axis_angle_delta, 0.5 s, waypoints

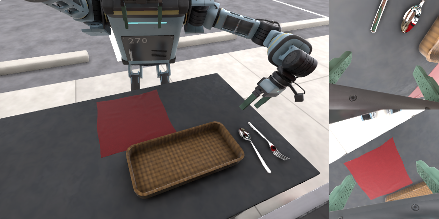R 299 -16 327, 0 0 -100, 0 100 0, 110. L 516 403 85, -1 -41 -91, 38 -85 37, 110. Base. Camera 960 -2 552, -69 8 -72, 9 100 2

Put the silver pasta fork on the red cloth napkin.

left position: 4.7 -0.8 0.1; rotation: 0.92 0.02 -0.40 8.8
base: 0.0 0.0 0.0
